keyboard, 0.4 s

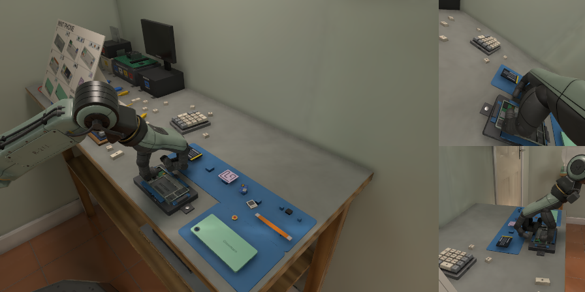R -141 446 544, -5 100 4, 80 2 59, 18, tips 22 30 129, 23 83 131, 8 53 89, -14 48 79. Camera 461, -1 56 83, 100 2 0

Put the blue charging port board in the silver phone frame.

> d15 r29 s6 q3 l9 x10 thumb 1 9 -3 index 1 -7 0
